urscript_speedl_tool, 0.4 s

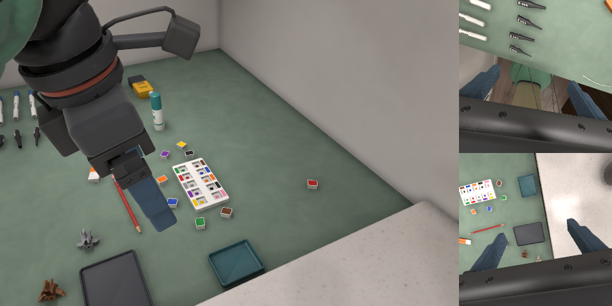R -87 244 264, 21 97 12, 46 1 -89, 99. L -507 321 617, 0 100 0, 54 0 -84, 110. Camera 1376, 0 62 79, 100 0 0

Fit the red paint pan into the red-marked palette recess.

speedl(in_tool([0.180, -0.063, 0.082, -0.03, -0.12, 0.28]), a=5) # right
rq_move(60) # right
speedl(in_tool([0.000, 0.002, 0.002, 0.00, 0.00, 0.00]), a=5) # left
rq_move(0) # left
